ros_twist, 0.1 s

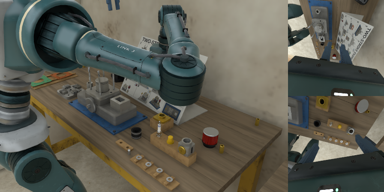R 346 -308 261, 0 1 -100, 50 -86 -1, 110. L 493 150 424, -3 -21 -98, 99 -16 0, 26. Base. Camera -236 -821 619, 61 65 -46, 73 -68 0

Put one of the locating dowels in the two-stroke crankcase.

right_twist: {linear: {x: 0.000, y: 0.000, z: 0.000}, angular: {x: 0.00, y: 0.00, z: 0.00}}
right_gripper: {position: 0.110}
left_twist: {linear: {x: 0.146, y: 0.197, z: -0.128}, angular: {x: -0.25, y: -0.03, z: 1.43}}
left_gripper: {position: 0.026}
cmd_vel: {linear: {x: 0.000, y: 0.000}, angular: {z: 0.00}}
